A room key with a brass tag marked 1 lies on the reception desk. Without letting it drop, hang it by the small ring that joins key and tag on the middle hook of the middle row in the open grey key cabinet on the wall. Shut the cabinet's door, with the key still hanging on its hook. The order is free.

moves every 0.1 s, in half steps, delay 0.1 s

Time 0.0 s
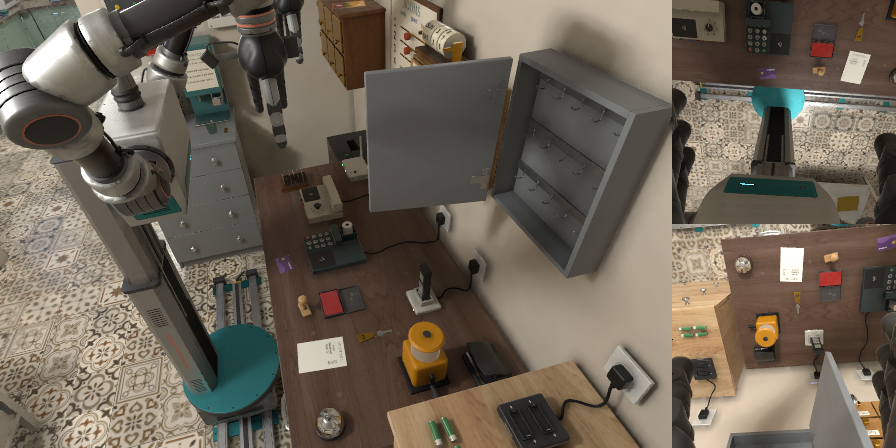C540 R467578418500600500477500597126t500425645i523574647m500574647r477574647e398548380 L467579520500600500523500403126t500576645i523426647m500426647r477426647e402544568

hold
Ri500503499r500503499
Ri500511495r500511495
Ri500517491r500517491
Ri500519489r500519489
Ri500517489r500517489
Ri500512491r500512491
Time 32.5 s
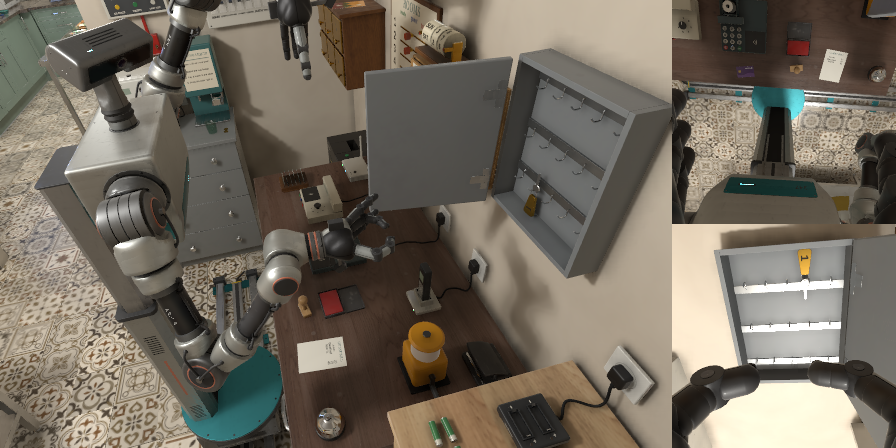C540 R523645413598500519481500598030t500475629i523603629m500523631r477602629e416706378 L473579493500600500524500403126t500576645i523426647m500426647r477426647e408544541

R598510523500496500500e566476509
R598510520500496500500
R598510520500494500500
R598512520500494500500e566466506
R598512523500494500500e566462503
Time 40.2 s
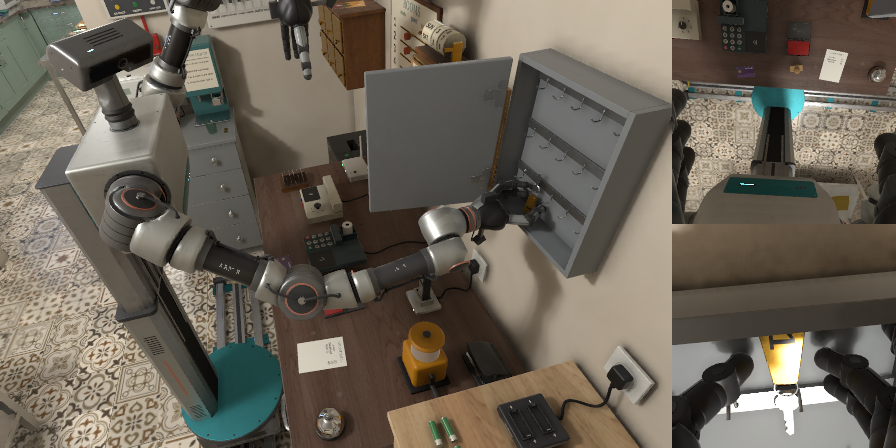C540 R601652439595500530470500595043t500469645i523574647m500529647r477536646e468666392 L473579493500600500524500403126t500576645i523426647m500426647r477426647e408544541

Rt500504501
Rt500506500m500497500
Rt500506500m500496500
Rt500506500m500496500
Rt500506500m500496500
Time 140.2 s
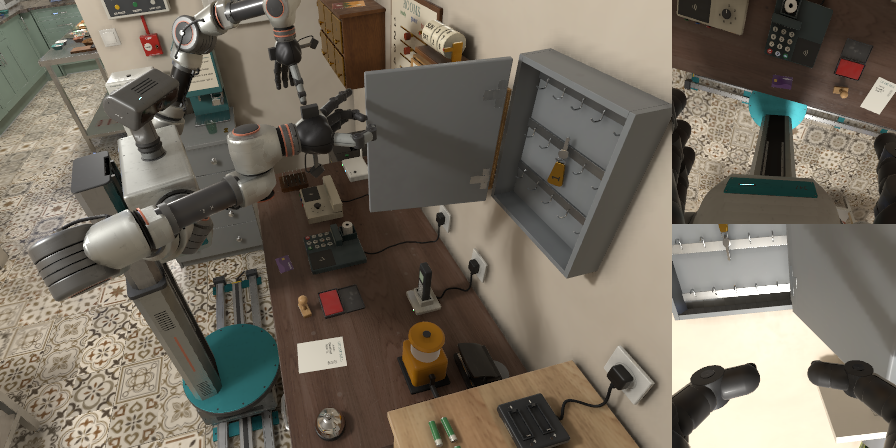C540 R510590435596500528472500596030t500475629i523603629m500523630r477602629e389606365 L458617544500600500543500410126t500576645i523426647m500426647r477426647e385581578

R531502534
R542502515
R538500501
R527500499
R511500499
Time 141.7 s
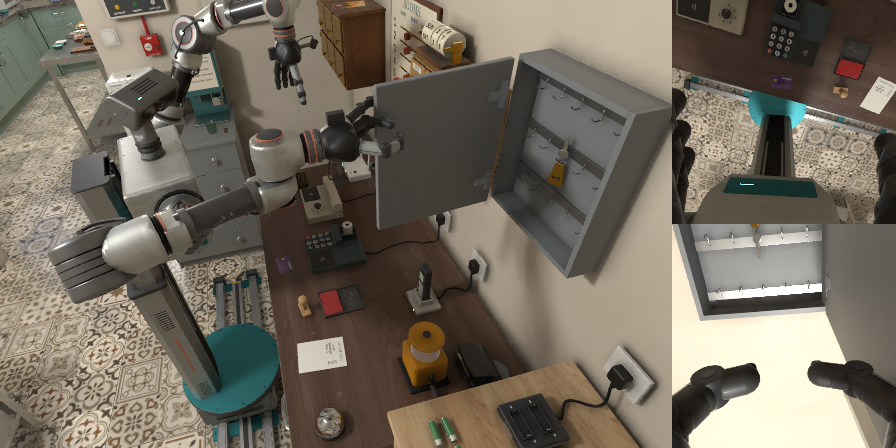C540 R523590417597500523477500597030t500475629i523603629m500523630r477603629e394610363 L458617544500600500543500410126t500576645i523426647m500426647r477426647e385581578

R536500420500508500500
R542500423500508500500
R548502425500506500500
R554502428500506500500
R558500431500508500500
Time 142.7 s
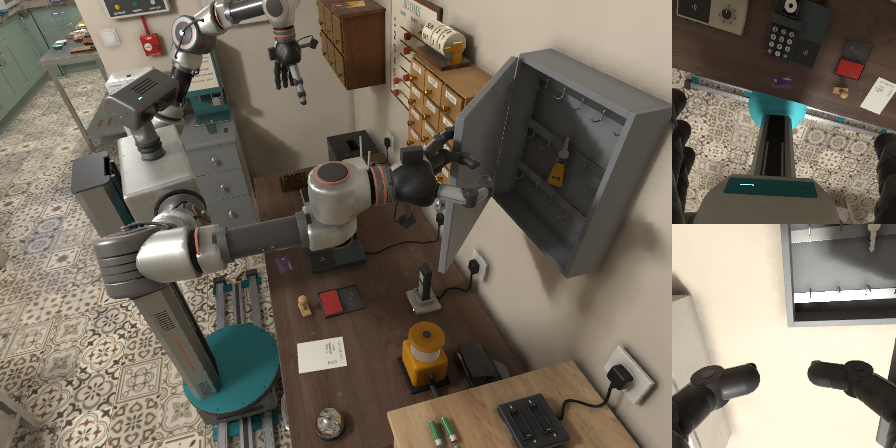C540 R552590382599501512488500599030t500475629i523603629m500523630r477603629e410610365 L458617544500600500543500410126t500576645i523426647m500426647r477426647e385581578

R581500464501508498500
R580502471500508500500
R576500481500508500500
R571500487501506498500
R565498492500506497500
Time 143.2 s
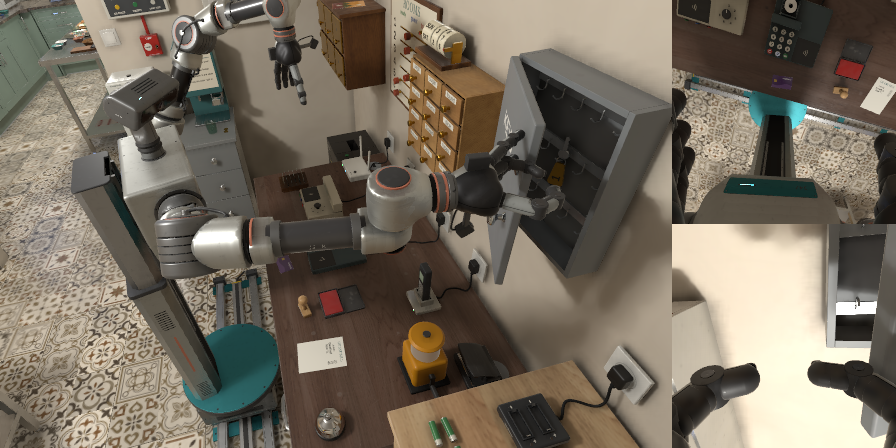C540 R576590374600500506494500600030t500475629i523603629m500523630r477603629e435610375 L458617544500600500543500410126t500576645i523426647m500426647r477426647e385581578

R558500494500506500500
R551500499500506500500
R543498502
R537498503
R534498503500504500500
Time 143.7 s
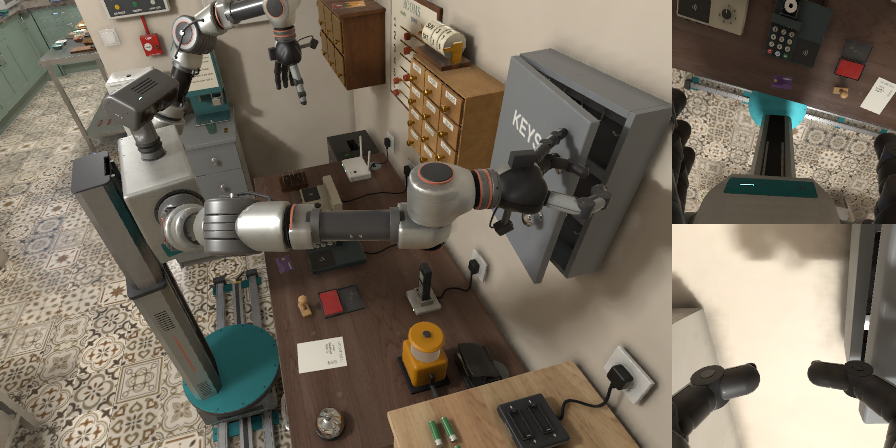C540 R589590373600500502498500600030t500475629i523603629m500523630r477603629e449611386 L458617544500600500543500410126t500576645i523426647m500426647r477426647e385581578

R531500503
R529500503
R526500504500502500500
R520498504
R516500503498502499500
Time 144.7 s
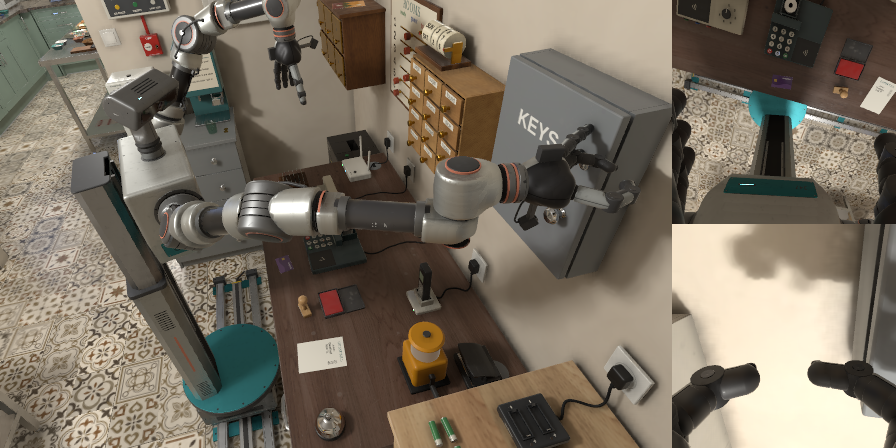C540 R598590374600500500500501600030t500475629i523603629m500523630r477603629e460614396 L458617544500600500543500410126t500576645i523426647m500426647r477426647e385581578

R456500494
R433498493
R420498492
R416500494
R422502496502500501500
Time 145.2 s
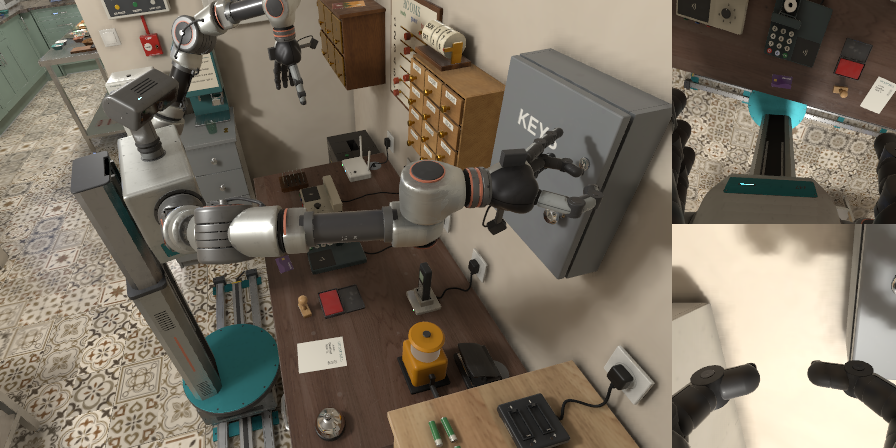C540 R580590372600499499501501600030t500475629i523603629m500523630r477603629e439612377 L458617544500600500543500410126t500576645i523426647m500426647r477426647e385581578

R437502497
R454502495
R477502496
R494502498
hold
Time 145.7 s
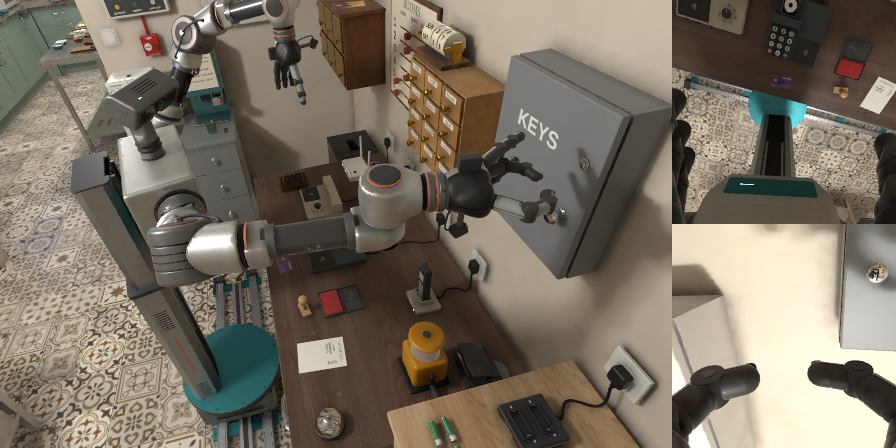C540 R569590372600500499501500600030t500475629i523603629m500523630r477603629e429612371 L458617544500600500543500410126t500576645i523426647m500426647r477426647e385582578

hold
hold
hold
R498498499
hold
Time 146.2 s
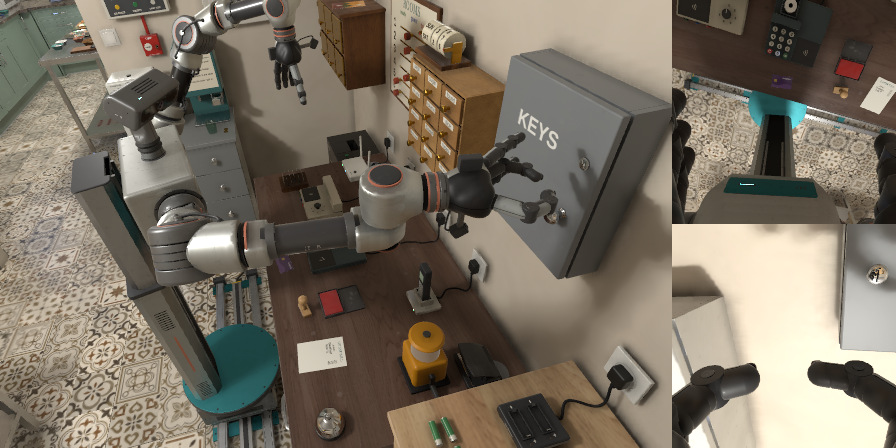C540 R570590372600500499501500600030t500475629i523603629m500523630r477603629e429611371 L458617544500600500543500410126t500576645i523426647m500426647r477426647e385581578

hold
hold
hold
hold
hold
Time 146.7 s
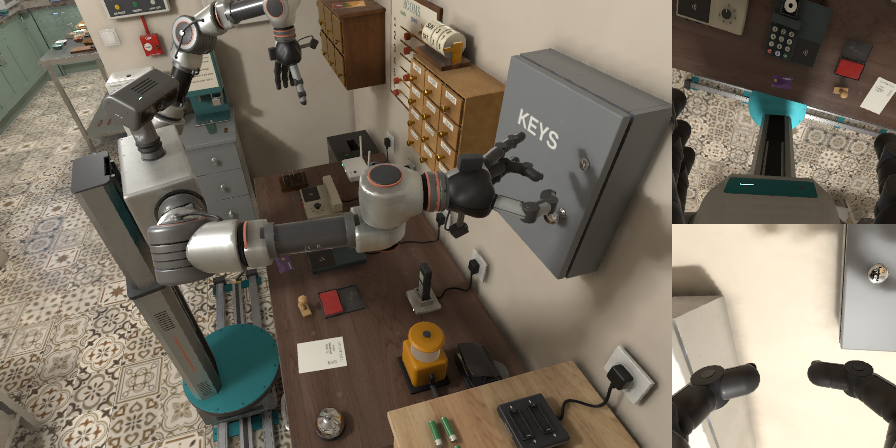C540 R570590371600500499501500600030t500475629i523603629m500523630r477603629e428611371 L458617544500600500543500410126t500576645i523426647m500426647r477426647e385581578

hold
hold
hold
hold
hold
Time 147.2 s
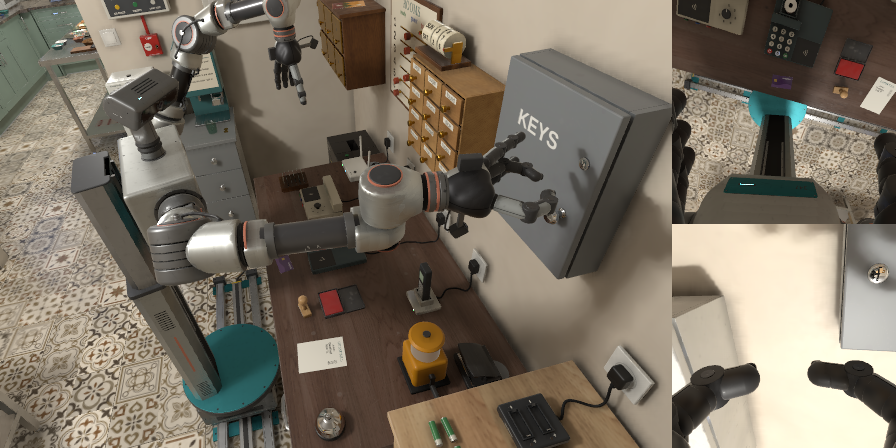C540 R570590371600500499501500600030t500475629i523603629m500523630r477603629e428611371 L458617544500600500543500410126t500576645i523426647m500426647r477426647e385581578

done
